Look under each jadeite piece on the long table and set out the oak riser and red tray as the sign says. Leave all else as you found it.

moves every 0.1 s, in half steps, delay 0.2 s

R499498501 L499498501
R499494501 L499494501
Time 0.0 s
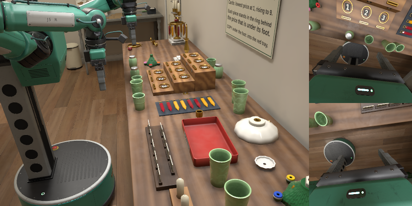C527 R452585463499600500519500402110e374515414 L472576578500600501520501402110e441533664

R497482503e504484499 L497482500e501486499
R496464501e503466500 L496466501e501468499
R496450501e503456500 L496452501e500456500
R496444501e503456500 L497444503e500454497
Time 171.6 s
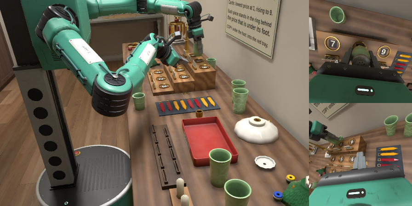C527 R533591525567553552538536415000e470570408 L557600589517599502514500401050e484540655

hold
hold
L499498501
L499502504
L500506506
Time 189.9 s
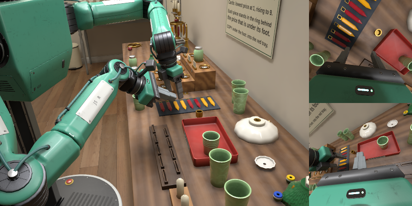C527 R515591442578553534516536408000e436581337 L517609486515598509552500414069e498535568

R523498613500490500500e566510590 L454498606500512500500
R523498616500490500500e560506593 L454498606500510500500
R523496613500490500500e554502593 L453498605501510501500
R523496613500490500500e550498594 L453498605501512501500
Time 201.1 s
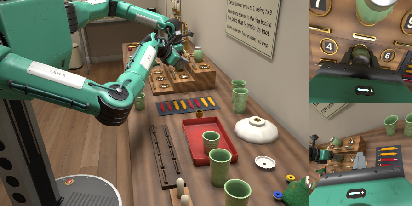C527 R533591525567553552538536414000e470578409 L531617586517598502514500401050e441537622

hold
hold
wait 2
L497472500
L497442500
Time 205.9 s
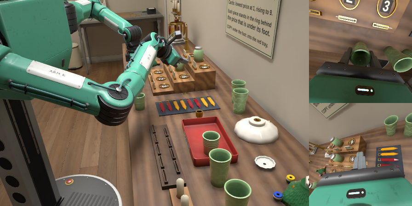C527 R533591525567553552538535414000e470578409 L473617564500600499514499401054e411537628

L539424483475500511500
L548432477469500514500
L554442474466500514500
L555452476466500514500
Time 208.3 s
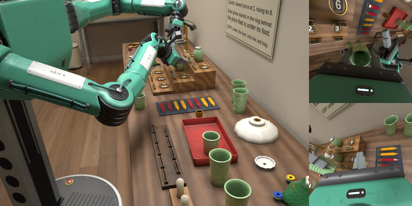C527 R533591525567553552538536414000e470579409 L518585552475580446521450416054e447534619

L530524513532498484500
L530524513532500484500
L527522513532500484500
L527522513532500484500
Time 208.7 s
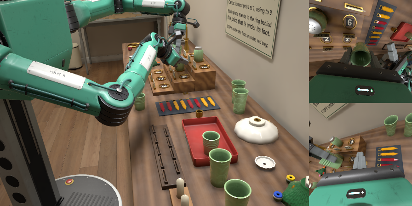C527 R533591525567553552538535414000e470579409 L524590554484592464517467407054e450533618

L527522513532500484500
L527530513531500486500
L526538511528500486500
L517548508521500490500
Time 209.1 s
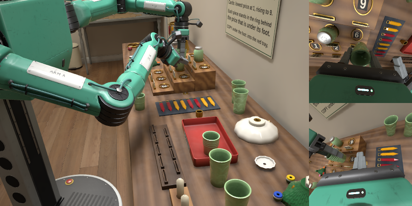C527 R533591525567553552538535414000e470578409 L530595557494599487514488402054e455532615

L507554504511500494500e517504489
L500554500e514504491
L499546499
L496528499
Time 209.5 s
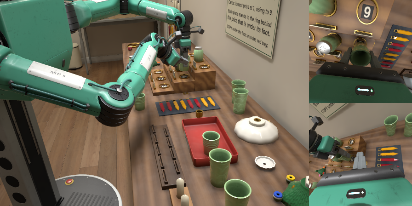C527 R533591525567553552538536414000e470579409 L534606559500600500514500401054e459533612

hold
hold
hold
hold
hold
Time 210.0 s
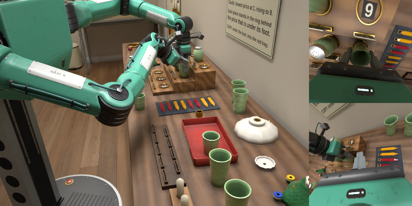C527 R533591525567553552538535414000e470578409 L533611559500600499514499401054e460534612

L499500499
L497502500
L496506499
L496508499
L497508497
L499508499
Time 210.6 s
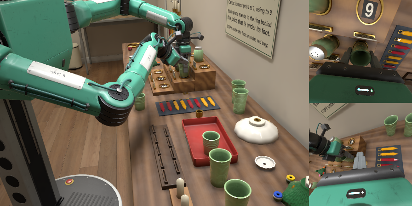C527 R533591525567553552538536414000e470578409 L533612559500600499514499401054e460534612

L499506499
hold
L497496500
hold
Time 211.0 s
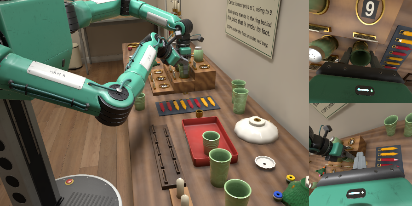C527 R533591525567553552538536414000e470578409 L533614559500600500514500401054e461535612

hold
L497496497
hold
hold
L499498499500500500518
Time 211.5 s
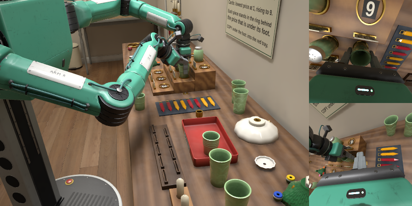C527 R533591525567553552538536414000e470579409 L533614559500600499514499401054e461535612

hold
hold
hold
hold
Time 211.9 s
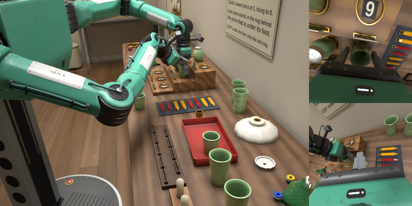C527 R533591525567553552538536414000e470578409 L533614559500600499514499401072e461535612

hold
L496468499
L496438501
L489416511501498499500
L478418526501494499500
L455444551501490496500
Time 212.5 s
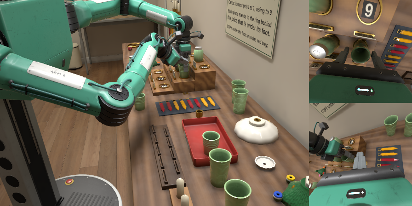C527 R533591525567553552538536414000e470578409 L533609559500600499514499401072e459534612

L438472574501488496500
L427494588503486497500
L427502591503484497497
L427508591501484496500
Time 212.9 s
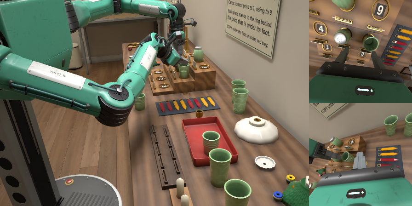C527 R533591525567553552538536414000e470579409 L525597569502600500520500402072e446534619

L427510591503486494500
L426512590504486496500e393520518
L427512588503484497500e395522512
L427514588501484496500e397522505
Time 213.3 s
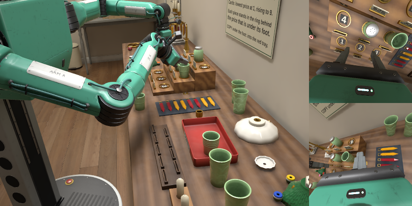C527 R533591525567553552538536414000e470578409 L510599588506600502530500405069e423538626

L428514590503486494500e397520499
L427512591504486496500e402520494
L427512588503486497500
L427512588503484497500
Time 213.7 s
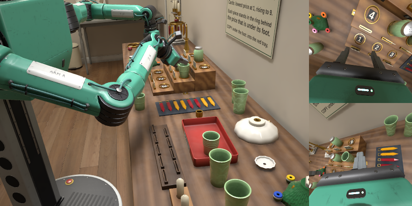C527 R533591525567553552538536414000e470579409 L495602607509600504541500409069e401542628

L427512588504484496500e416512482
L427512591503484494500e422512479
L427512591503486494500e429510478
L427512591503486494500e438506478
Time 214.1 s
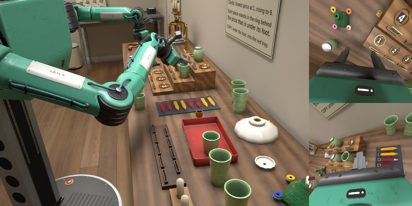C527 R533591525567553552538536414000e470578409 L480605626511599507551501414069e381545624

L431514584503486497500e448510479
L445522564503488497500e463512483
L465530541
L482520518
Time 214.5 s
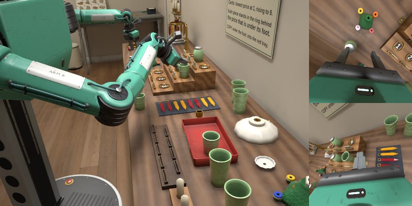C527 R533591525567553552538536414000e470579409 L465608644513599510559500419069e367547620

L493506504500498500500
hold
hold
L499522499
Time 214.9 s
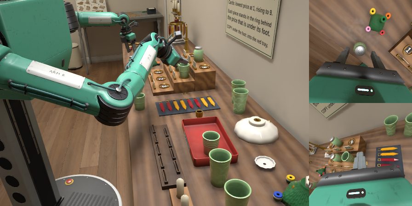C527 R533591525567553552538535414000e470578409 L460613650514598511562500421069e364548618

L500546500e509510503
L500560500e511518503
L500562500e511516503
L499558499e516514504
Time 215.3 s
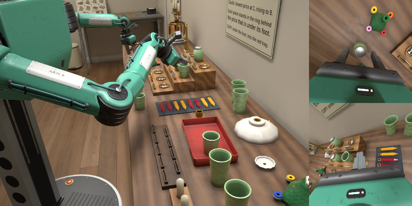C527 R533591525567553552538536414000e470579409 L460618650514599511562500422069e365549618

L499548499e511512503
L497528497e511510503
hold
hold
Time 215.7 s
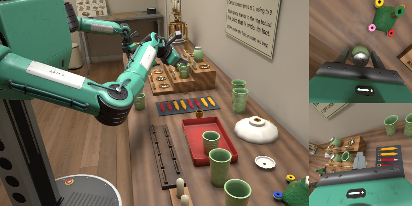C527 R533591525567553552538535414000e470578409 L461630650514599511562500421069e367552619

L497496500501500499470
hold
hold
L499498499
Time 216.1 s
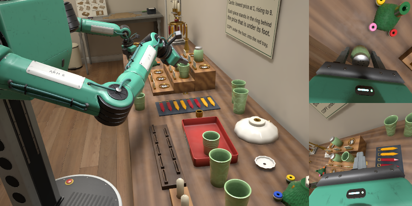C527 R533591525567553552538536414000e470578409 L461632650514598511562500421061e367552619

hold
hold
L499470499
L499442499e494486500
L500420494e494484500
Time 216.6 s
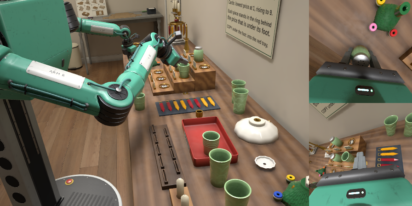C527 R533591525567553552538535414000e470578409 L460631650514598511562500421050e367552619

L503412489499502501500e499486501
L507412479494504503500e504484504
L515418465490506501500e513488507
L527428442486508503500e523490511
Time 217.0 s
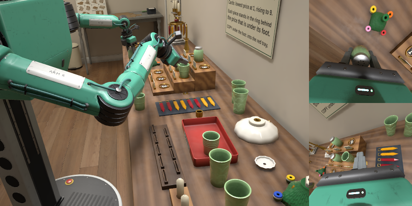C527 R533591525567553552538536414000e470579409 L461615649514599510561500421050e365549618

L536438421480510503500e535492515
L543454408477512503500e543498517
L546466402476512504500e550502518
L546474399475514506500
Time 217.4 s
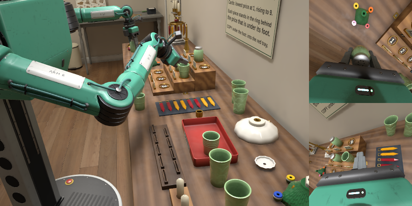C527 R533591525567553552538535414000e470579409 L468601636512599498556492418050e369547620

L546476396473514504500
L546476396475514503500e562496517
L546474396475514503500e567498515
L546474396473514504500e571498514
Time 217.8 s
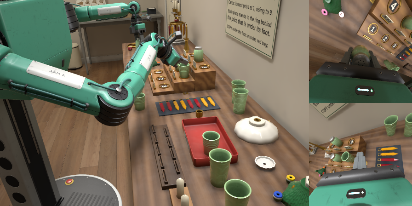C527 R533591525567553552538535414000e470578409 L478596615508598479549478415050e380546624

L547474398473512504500e576496511
L547472398473512504500e578492509
L547472398475514503500
L545474398473514504500
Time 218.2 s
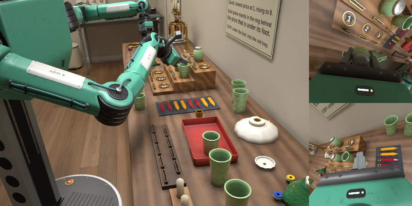C527 R533591525567553552538535414000e470578409 L489591594502592461542464417050e394546627

L547472398473514504500
L546472399475512503500
L546472399475512503500
L545472401475514503500
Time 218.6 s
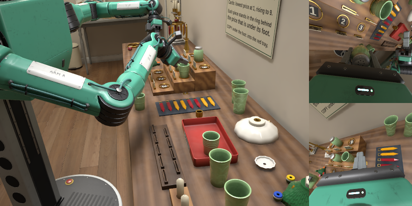C527 R533591525567553552538535414000e470579409 L499586573494583445535450421050e411542628

L543472405475514503500
L536476418477510503500
L527482439483506503500
L513488467492504500500
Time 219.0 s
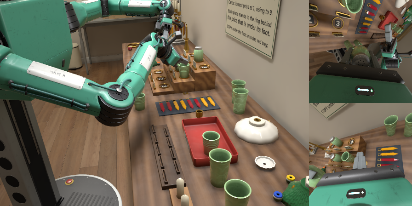C527 R533591525567553552538536414000e470579409 L509581553486572432529437428050e429537625

L503494489
L497496497
hold
hold
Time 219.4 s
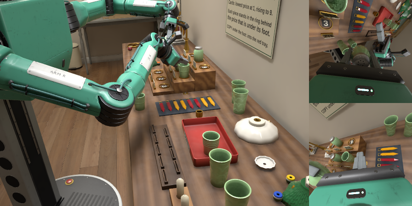C527 R533591525567553552538535414000e470579409 L512579547483568428527433431050e436536623

hold
L496512504513500496500
L493526507525500489500
L492532509532500484500
L493532510534500483500
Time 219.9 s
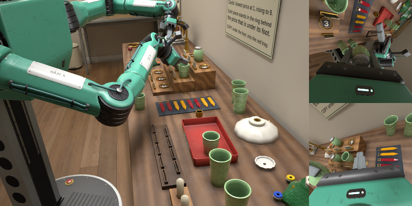C527 R533591525567553552538536414000e470579409 L512581548484570430527435429050e436536623

L493532510535500484500
L493532510535500484500
L494532511534500483500
L493532513534500483500
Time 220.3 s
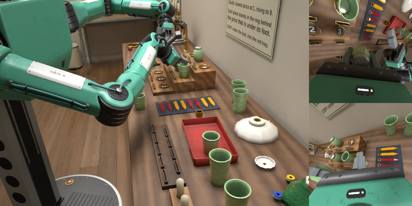C527 R533591525567553552538535414000e470579409 L511588550493586450520452415050e434536624

L492532511535500484500
L492532511535500484500
L493538510532500484500
L493544510532500484500
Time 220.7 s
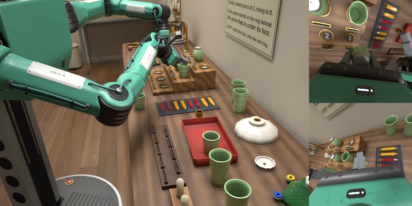C527 R533591525567553552538535414000e470579409 L510596553504596473516473405050e435536624

L494552509528500486500e523496491
L496556507523500489500e525496491
L496562504514500494500e525498491
Re501500501 L496564501507500496500e523502491
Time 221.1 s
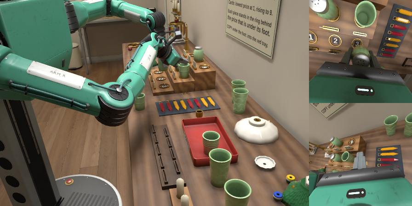C527 R533591525567553552538535414000e470578409 L509605555514599496514494401050e438536623

L497558500
L499548499
L496528499
hold
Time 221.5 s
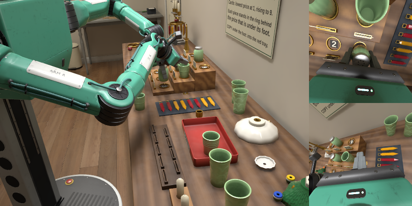C527 R533591525567553552538535414000e470578409 L509619556518598502514500401050e442536621

L497496500500500500500
L499496499
hold
L499502499
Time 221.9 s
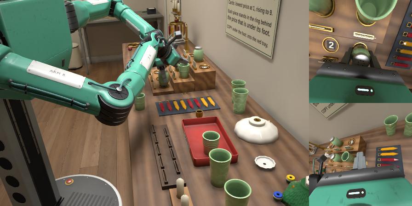C527 R533591525567553552538535414000e470578409 L508623556518598502514500401050e443536621

L497506500
L497508497
L497508497
L499508499
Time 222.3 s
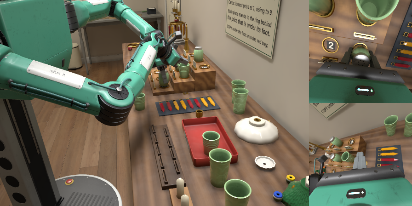C527 R533591525567553552538536414000e470578409 L509624556517598502514500401050e443536621

L497508500
L497506500
hold
L499496499
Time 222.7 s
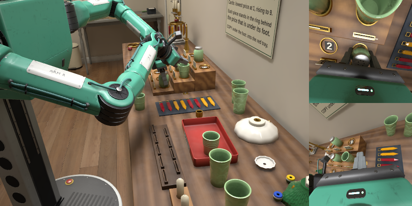C527 R533591525567553552538536414000e470578409 L509626556517598502514500401050e444537620

hold
hold
hold
hold
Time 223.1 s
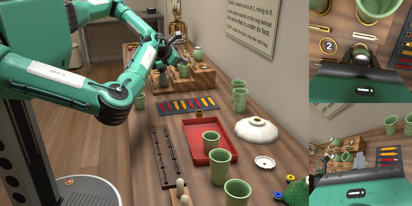C527 R533591525567553552538535414000e470578409 L509626556517598502514500401050e444537620

hold
L496498499500500500520
hold
hold
hold
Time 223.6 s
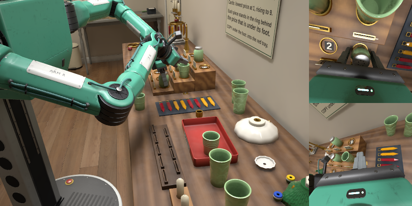C527 R533591525567553552538536414000e470578409 L508626556517598502514500401070e444537620

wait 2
L499470499
L499442499
L497420500
L497414500
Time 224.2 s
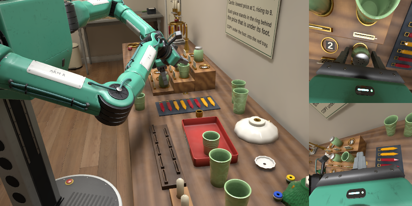C527 R533591525567553552538536414000e470578409 L509623556517598502514500401070e444537621

L499422499
L499438499
L499464499
L499486499
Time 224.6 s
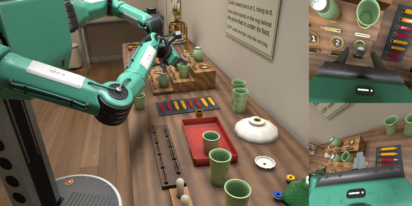C527 R533591525567553552538535414000e470578409 L508607556517598502514500401070e439536622

hold
hold
B500503502
B501510507
B503521515
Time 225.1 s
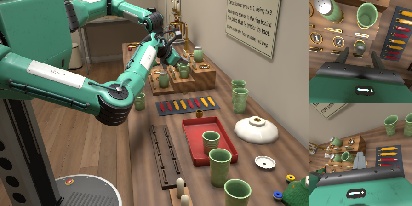C527 R533591525567553552538535414000e470578409 L509604556517598502514500401070e438535623

B504533524
B505543532
B505551537
B506558542
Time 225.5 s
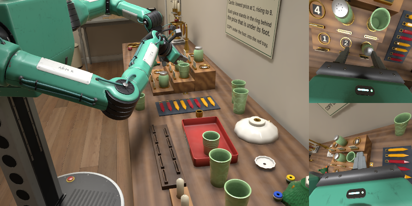C527 R533591538565553555541536416000e475578421 L508604568517598503518500402070e434535633

B506563545
B506564547
B505563547
B505561545
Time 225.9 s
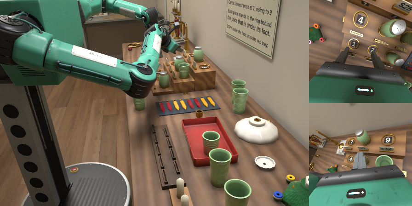C527 R531591580558553562551536422000e487578455 L502604606517598505530500404070e422535661

B505557542
L497496497 B505549536
B505540530
B504531523
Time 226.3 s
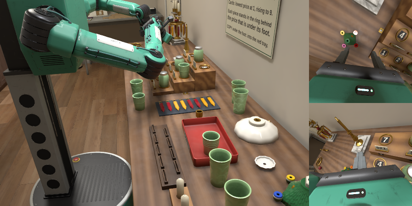C527 R522591624550553569561535429000e495578494 L490604646516598507542499409070e404535690

B502520515
hold
hold
hold
